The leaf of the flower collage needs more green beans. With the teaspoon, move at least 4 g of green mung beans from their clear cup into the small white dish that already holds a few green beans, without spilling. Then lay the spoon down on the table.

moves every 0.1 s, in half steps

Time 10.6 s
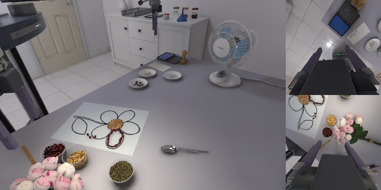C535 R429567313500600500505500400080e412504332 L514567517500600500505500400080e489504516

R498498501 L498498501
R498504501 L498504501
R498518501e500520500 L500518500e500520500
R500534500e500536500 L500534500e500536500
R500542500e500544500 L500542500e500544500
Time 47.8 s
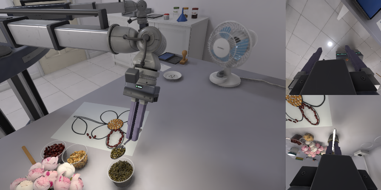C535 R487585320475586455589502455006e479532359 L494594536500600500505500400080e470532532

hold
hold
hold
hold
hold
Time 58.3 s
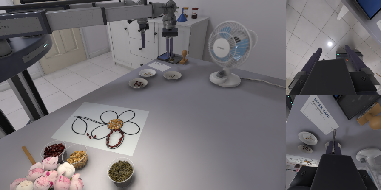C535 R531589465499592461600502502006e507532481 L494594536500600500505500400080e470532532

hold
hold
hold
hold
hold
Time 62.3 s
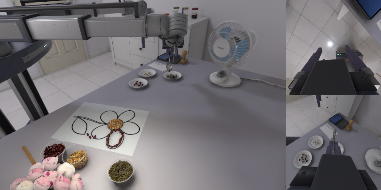C535 R525573433502566576600500497006e500532393 L494595536500600500505500400080e470532532

R461498389498512501500
R459498390500512500500
R462498390500510500500
R462498390500510500500
R461498389498510501500
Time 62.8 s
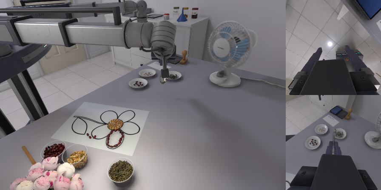C535 R516573408509565575599500488006e487532369 L494595536500600500505500400080e470532532

R459498390500512500500
R461498389500512500500
R461498389500512500500
R461498389498512501500
R461498389500512500500
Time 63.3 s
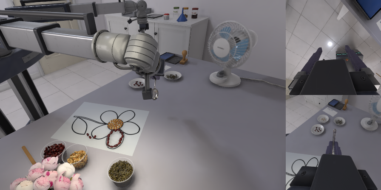C535 R506573377518565574597501476006e474532346 L494595536500600500505500400080e470532532

R462498390499510498500
R462498390499510498500
R462498390498512501500
R461498389498512501500
R459498390498510501500
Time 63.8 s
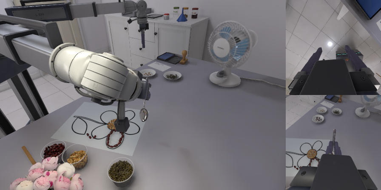C535 R496573349525566571594500467006e462532322 L494595536500600500505500400080e470532532

R459498390500510500500
R463496392500512500500
R464496397500512500500
R468498410500510500500
R473498429498508501500
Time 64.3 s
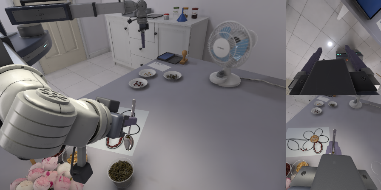C535 R487573323531565569591500458006e451532300 L494594536500600500505500400080e470532532

R482498452
R489498469
hold
R498496497500502500500
hold
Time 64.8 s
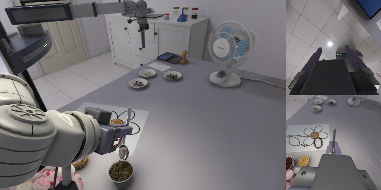C535 R485573318533566568590501456006e448532294 L494595536500600500505500400080e470532532

hold
hold
hold
hold
R501496504
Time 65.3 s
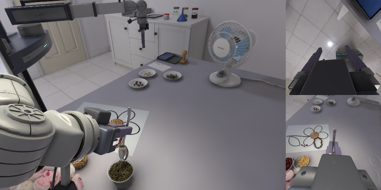C535 R485573318533566568590501456006e448532294 L494594536500600500505500400080e470532532

hold
hold
hold
hold
hold
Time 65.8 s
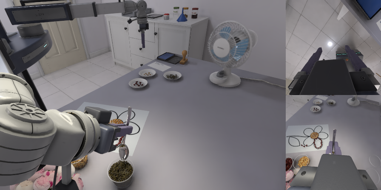C535 R485573318533565568590501456006e448532294 L494594536500600500505500400080e470532532

hold
hold
hold
hold
hold
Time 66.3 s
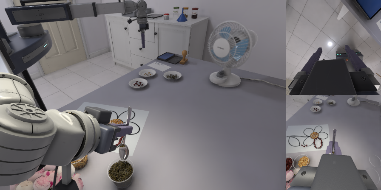C535 R485573318533565568590501456006e448532294 L494595536500600500505500400080e470532532

hold
hold
hold
hold
hold
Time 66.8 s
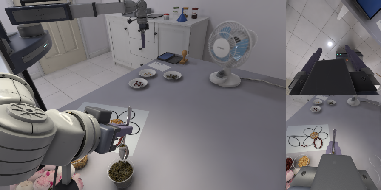C535 R485573318533565568590501456006e448532294 L494595536500600500505500400080e470532532

hold
hold
hold
hold
hold
hold
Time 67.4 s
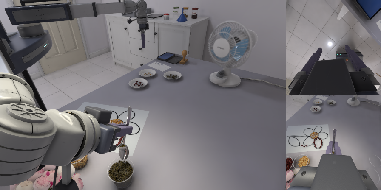C535 R485573318533565568590501456006e448532294 L494595536500600500505500400080e470532532

hold
hold
hold
hold
hold
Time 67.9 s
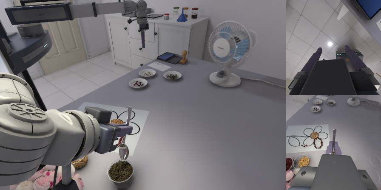C535 R485573318533565568590501456006e448532294 L494595536500600500505500400080e470532532

hold
hold
hold
hold
hold
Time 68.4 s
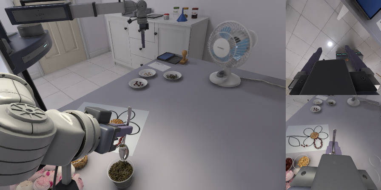C535 R485573318533565568590501456006e448532294 L494595536500600500505500400080e470532532

hold
hold
hold
hold
hold
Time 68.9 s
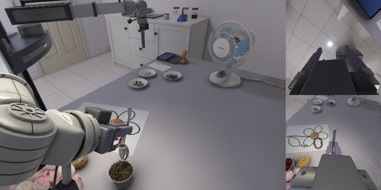C535 R485573318533565568590501456006e448532294 L494595536500600500505500400080e470532532

hold
hold
hold
hold
hold
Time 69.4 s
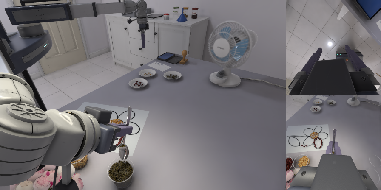C535 R485573318533565568590501456006e448532294 L494594536500600500505500400080e470532532

hold
hold
hold
hold
hold
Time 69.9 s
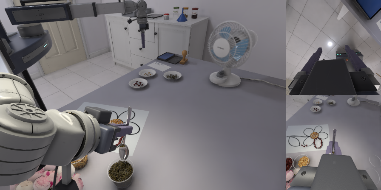C535 R485573318533565568590501456006e448532294 L494595536500600500505500400080e470532532

hold
hold
hold
hold
hold
hold
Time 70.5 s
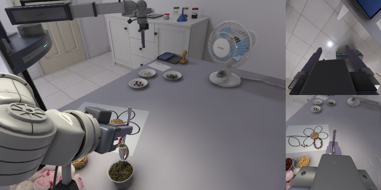C535 R485573318533565568590501456006e448532294 L494595536500600500505500400080e470532532

hold
hold
hold
hold
hold
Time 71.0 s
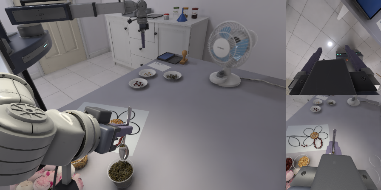C535 R485573318533565568590501456006e448532294 L494595536500600500505500400080e470532532

hold
hold
hold
hold
hold
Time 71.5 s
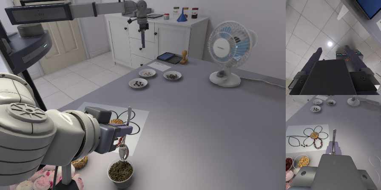C535 R485573318533565568590501456006e448532294 L494595536500600500505500400080e470532532

hold
hold
hold
hold
hold
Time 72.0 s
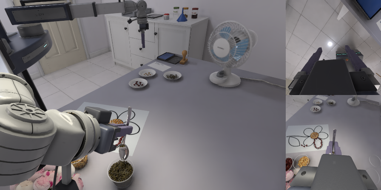C535 R485573318533565568590501456006e448532294 L494595536500600500505500400080e470532532

hold
hold
hold
hold
R500502500496500501500
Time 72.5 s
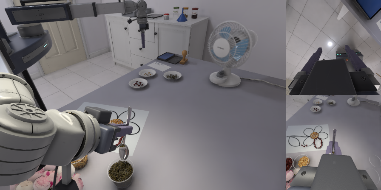C535 R485573318533565568590501456006e448532294 L494595536500600500505500400080e470532532

R499508503492500503500
R501518504487500506500
R502526506484500508500
R502532506479500512500
R501536504475500512500
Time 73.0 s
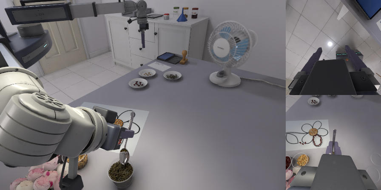C535 R486579319529574561590501456006e450532299 L494595536500600500505500400080e470532532

R499536503473500514500
R499534503473500514500
R498530501473500514500
R498528501473500514500
R498526501473500514500
